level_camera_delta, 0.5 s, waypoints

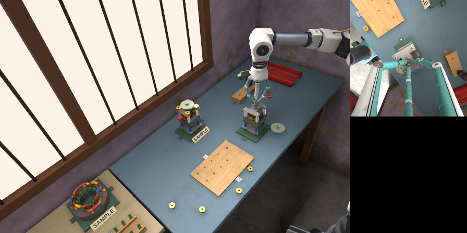R 258 813 907, 0 100 0, 28 0 96, 10, tips 0 -12 200, 10 6 200, -9 6 200. Base. Camera 1004, -10 68 73, 99 15 0

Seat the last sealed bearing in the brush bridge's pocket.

R500515500500500500499t500500500i500500500m501500500
